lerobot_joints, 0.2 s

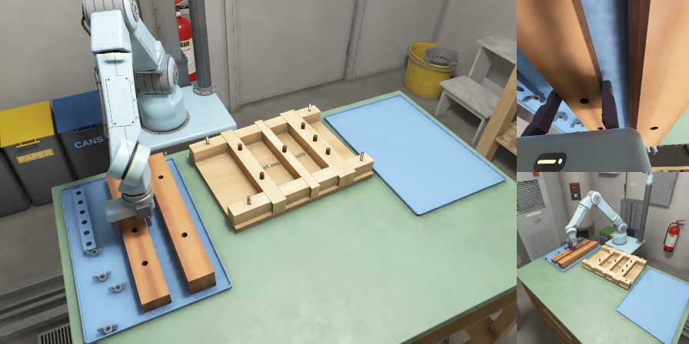R joints 25 35 9 103 -20 49 -26, 541 -165 41, 0 0 -100, -1 100 0, 62. Torso joints 488. Base. Camera 1234 -187 821, -66 30 -69, 41 91 0
{"j1.pos": 25.1, "j2.pos": 35.3, "j3.pos": 8.6, "j4.pos": 103.3, "j5.pos": -20.0, "j6.pos": 48.8, "j7.pos": -25.8, "grip.pos": 86, "t1.pos": 487.6, "forward.pos": 0.0, "left.pos": 0.0, "turn_left.pos": 0.0}

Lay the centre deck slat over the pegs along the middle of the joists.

{"j1.pos": 25.1, "j2.pos": 35.3, "j3.pos": 8.5, "j4.pos": 103.3, "j5.pos": -20.0, "j6.pos": 48.8, "j7.pos": -25.8, "grip.pos": 31, "t1.pos": 487.6, "forward.pos": 0.0, "left.pos": 0.1, "turn_left.pos": 0.0}
